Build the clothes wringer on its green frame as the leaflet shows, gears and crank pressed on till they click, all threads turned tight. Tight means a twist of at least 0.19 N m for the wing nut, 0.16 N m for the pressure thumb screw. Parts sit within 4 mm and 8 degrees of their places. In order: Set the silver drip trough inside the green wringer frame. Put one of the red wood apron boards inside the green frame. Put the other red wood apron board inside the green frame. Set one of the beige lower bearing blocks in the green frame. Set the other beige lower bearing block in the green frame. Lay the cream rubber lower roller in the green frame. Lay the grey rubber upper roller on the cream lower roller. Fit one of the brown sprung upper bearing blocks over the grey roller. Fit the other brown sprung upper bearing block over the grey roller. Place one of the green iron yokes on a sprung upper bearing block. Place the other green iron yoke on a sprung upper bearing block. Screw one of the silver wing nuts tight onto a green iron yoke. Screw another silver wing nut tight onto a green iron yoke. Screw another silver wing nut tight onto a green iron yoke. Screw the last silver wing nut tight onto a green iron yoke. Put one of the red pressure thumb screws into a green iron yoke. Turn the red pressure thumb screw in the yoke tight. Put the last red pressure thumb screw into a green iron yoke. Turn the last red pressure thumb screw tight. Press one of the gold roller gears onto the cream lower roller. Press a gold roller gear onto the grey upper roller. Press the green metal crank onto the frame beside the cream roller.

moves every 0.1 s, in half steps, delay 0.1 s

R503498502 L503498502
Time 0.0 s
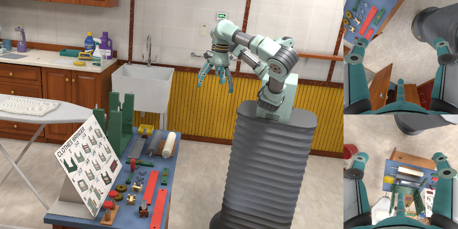C520 R570608708500600500463500407142t500418647i571541647m429541647e601567768 L559593605500600500537500593142t500582647i571459647m429459647e613552563

R504492501 L503492502
R504478501e500482497 L504478501e496480502
R504458501e500462497 L504456501e498462503
R503440502e500446497 L504440501e498444503
R503436502e500440497 L504434501e497438505
R503440502e498444499 L503438502e496440502
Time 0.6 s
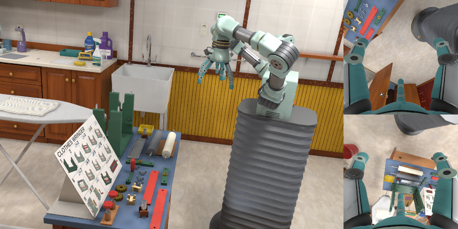C520 R570602708500600500463500407142t500418647i571541647m429541647e601562768 L559587605500600500537500593142t500582647i571459647m429459647e613547563

R503452500e494452501 L503450502e492450497
R503472500e494470501 Le491468496
Re494488501
R503498502 L503498500
hold
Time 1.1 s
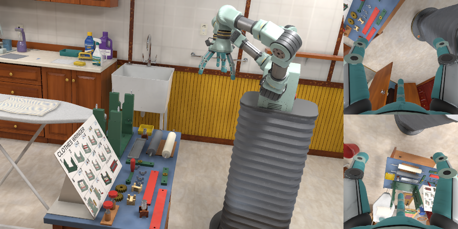C520 R570594708500600500463500407142t500418647i571541647m429541647e600553768 L559579605500600500537500593142t500582647i571459647m429459647e612537562

hold
hold
hold
B502503504
B506510511
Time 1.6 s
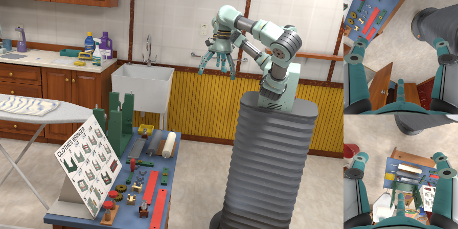C520 R570594708500600500463500407142t500418647i571541647m429541647e601553769 L559579605500600500537500593142t500582647i571459647m429459647e613537562

B512518520
B517526528
R493500490 B522533536
B525541544
B529547551
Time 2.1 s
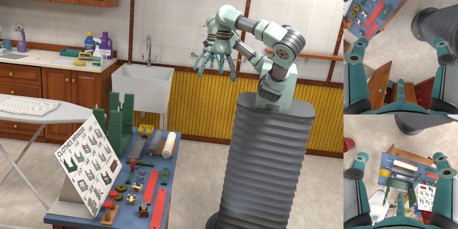C520 R559594695500600500470500405142t500418647i571541647m429541647e584553756 L556578592500600500530500596142t500582647i571459647m429459647e611537552

B532552556
B534556561
B535560565
B537562568
B538563569
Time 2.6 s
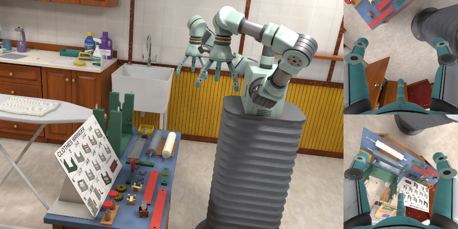C520 R532594653500600500490500400142t500418647i571541647m429541647e545553719 L551578552500600500510500600142t500582647i571459647m429459647e614537525

B538564569
B537563567
B536561565
B534558563
B532554559
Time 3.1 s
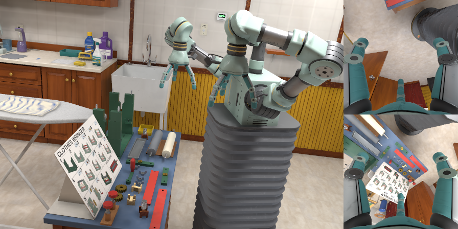C520 R513594597500600500514500401142t500418647i571541647m429541647e510553666 L555579503500600500485500599142t500582647i571459647m429459647e624538493

B530548553
B527542546
B523535539
B518528531
B513521523
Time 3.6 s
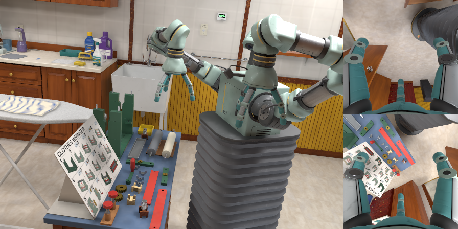C520 R508594554500600501532501405142t500418647i571541647m429541647e492553622 L567579469500600501468500595142t500582647i571459647m429459647e635537472

B508513514
hold
hold
hold
hold
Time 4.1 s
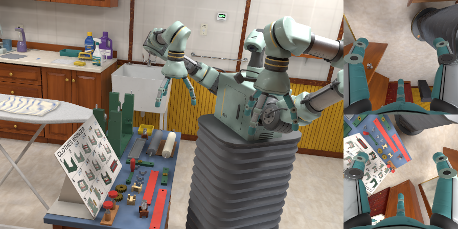C520 R509593544500600500537500407142t500418647i571541647m429541647e489553610 L571579462500600500463500593142t500582647i571459647m429459647e639537467

hold
hold
hold
hold
hold
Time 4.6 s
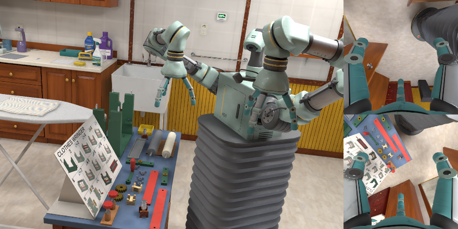C520 R508594544500600500536500407142t500418647i571541647m429541647e489553609 L571579461500600500463500593142t500582647i571459647m429459647e639537467

hold
hold
hold
R501500506t500501500i499500500m501500500 L502498501
R495516524500494500500t500509500i492496500m508496500
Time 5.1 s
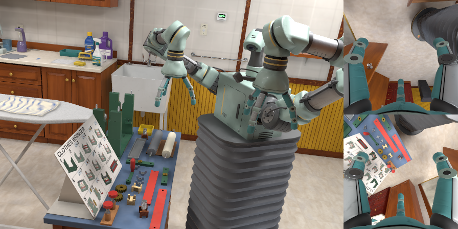C520 R508593544500600500536500407142t500418647i571541647m429541647e489553609 L571578462500600500463500593142t500582647i571459647m429459647e639537467

R488534548500488500500t500512500i490494500m510494500
R479558581500480500500t500511500i491494500m509494500
R473576603500474500500t500507499i491495499m509495499
R470590618500470500500t500506500i491495500m509495500
R467594622500468500500t500505500i492495500m508495500
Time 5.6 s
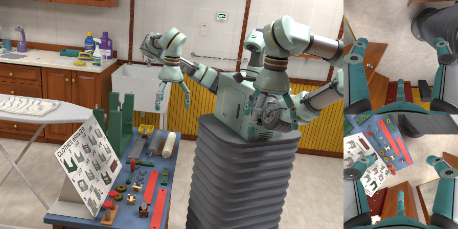C520 R505602555500600500545500411119t500432647i558534647m442534647e484559620 L571579462500600500463500593142t500582647i571459647m429459647e639537467

R467596622500468500500t500506500i496498500m504498500
R467594622500468500500t500505500i500500499m500500499
R469594623500468500500t500505501i488493500m512493500
R468594624500468500500t500499500i499499500m501499500
R468596624500468500500t500502500i495497500m505497500
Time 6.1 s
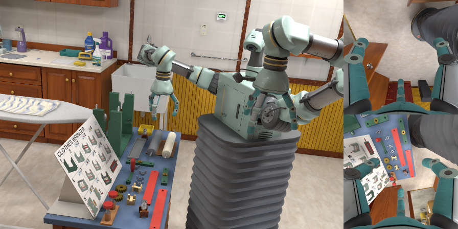C520 R498623580500600500565500424100t500441647i549529647m451529647e480574648 L571579462500600500463500593142t500582647i571459647m429459647e639537467

R468596624500468500500i504502500m496502500
R468596624502470501500i503502500m497502500
R466594623502470501500
R467594622502468501500
R467594622500468500500
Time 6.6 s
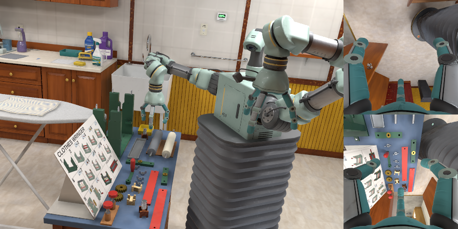C520 R490644606500600500581500441098t500442647i549528647m451528647e489588677 L571578462500600500463500593142t500582647i571459647m429459647e639537467

R467594622500468500500
R467594622500468500500
R467594622502468501500
R467596622502468501500
R467596622500468503500
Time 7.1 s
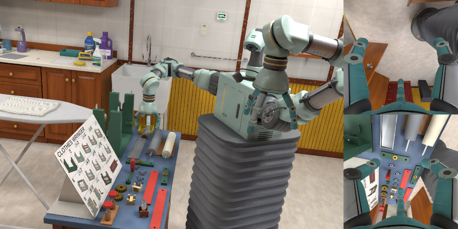C520 R483664632501600499593499462099t500442647i549529647m451529647e507597698 L571578462500600500463500593142t500582647i571459647m429459647e639537467

R468594620500468503500
R470590614500468503500
R473586603502472501500
R481576575500480500500
R489562546500488500500
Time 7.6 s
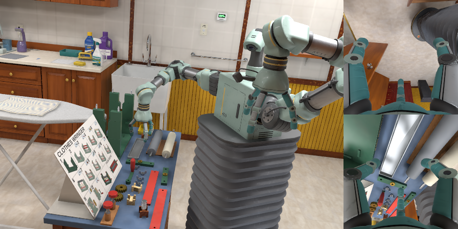C520 R476685657500600500599500484099t500442647i549529647m451529647e519602707 L571578463500600500463500593142t500582647i571459647m429459647e639537467

R496538519
R499518504
hold
R503498500
hold
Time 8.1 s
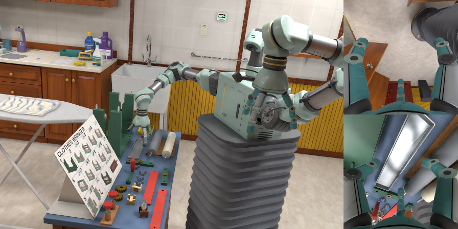C520 R474694663501600500599499490099t500442647i549529647m451529647e519603707 L570578462500600500463500593142t500582647i571459647m429459647e639537467

R503500500
R502524497
R502552494502502501500
R503566495e467518477
R502562497e472514480
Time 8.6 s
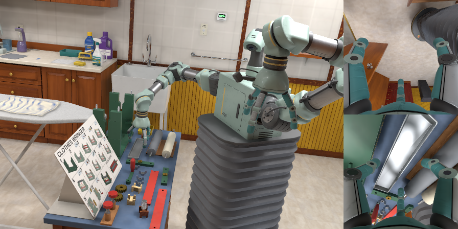C520 R474698663500600500599500489099t500442647i549529647m451529647e518604706 L571578463500600500463500593142t500582647i571459647m429459647e639537467

R501538498
R503518500499500502500
hold
hold
hold
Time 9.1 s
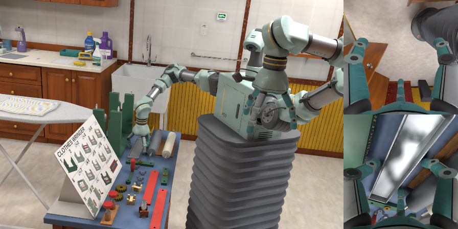C520 R474706662500600500599500489099t500442647i549529647m451529647e514606703 L570578462500600500463500593142t500582647i571459647m429459647e639537467

hold
hold
R503496500
R503494500
hold
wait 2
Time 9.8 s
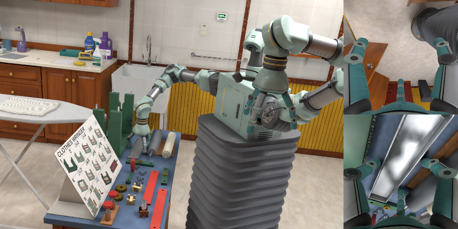C520 R475706662500600500599500489099t500442647i549529647m451529647e515606704 L570578462500600500463500593142t500582647i571459647m429459647e639537467

Rt500505500i497498500m503498500
Rt500513500i490494500m510494500
Ri490494500m510494500
Rt500496500i490494500m510494500
Ri490494500m510494500
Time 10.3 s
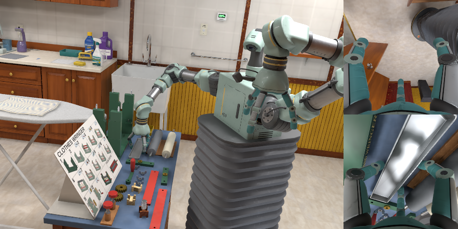C520 R475706662500600500599500489080t500452647i541524647m459524647e515606704 L570578462500600500463500593142t500582647i571459647m429459647e639537467

Rt500501500i500499500m503498500
Rt500509499i498499499m502499499
Rt500513498i494497498m505497498
R500494500t500511498i492495498m507495498
R496478502t500511499i491493498m508493498
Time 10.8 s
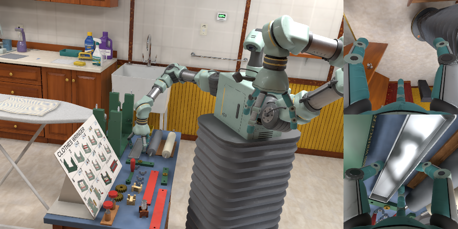C520 R475706662500600500599500489071t500452646i535522646m465522646e515606704 L570578463500600500463500593142t500582647i571459647m429459647e639537467

R490456507i493493498
R473436520i495493499
R458426534t500511499m505493499
R459436544
R469452547500498500500
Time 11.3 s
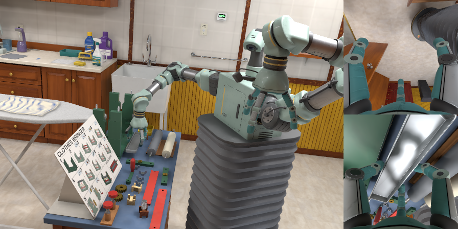C520 R469696666500600500599500489068t500452647i532521646m468521646e517604705 L571578463500600500463500593142t500582647i571459647m429459647e639537467

R484472533i497492499m504493499
hold
hold
hold
R479498502
R450500504i497493499m503492499
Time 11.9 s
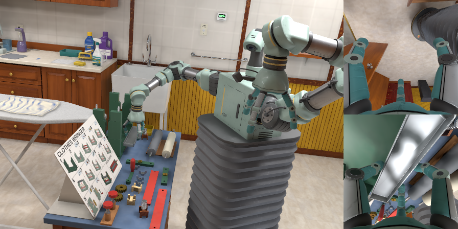C520 R466691671500600500599500490068t500452647i533521646m468521646e519602707 L570578463500600500463500593142t500582647i571459647m429459647e639537467

R414502507501502498500
R394504508
R391506508
R405510506e430510436
R435518505500500500500e447514447
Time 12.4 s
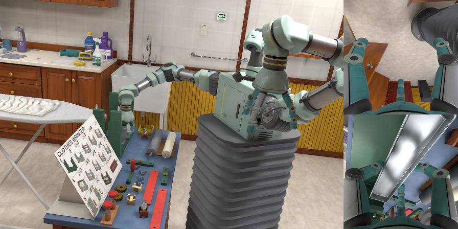C520 R449693673501600500599499489068t500452647i533521646m468521646e508604698 L570578463500600500463500593142t500582647i571459647m429459647e639537467

R463524503
R486520502i498492499m502492499
hold
hold
hold
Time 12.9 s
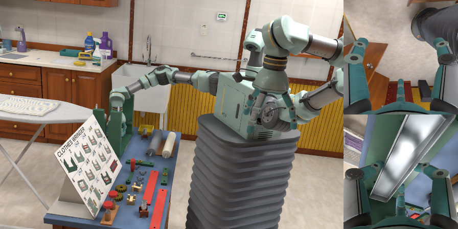C520 R440697674501600500599499489068t500451647i533520646m468521646e500607691 L570578463500600500463500593142t500582647i571459647m429459647e639537467

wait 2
Ri499493499m501492499
hold
R504496501
hold
R503496500
hold
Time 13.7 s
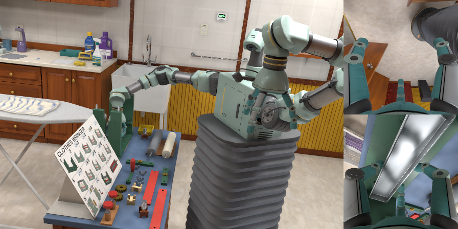C520 R440697673501600500599499489068t500451647i533520646m467520646e500607691 L570578463500600500463500593142t500582647i571459647m429459647e639537467

hold
R502502501506500512500
R502508501513498524500
R503514502511498523500
R503512500
R501508498501500506500
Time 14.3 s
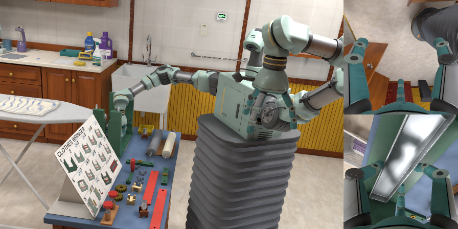C520 R440699674491599505599509490068t500451647i533520646m467520646e503607694 L570578463500600500463500593142t500582647i571459647m429459647e639537467

R501502496
R500500490
R502498487
hold
R502498494497500500500
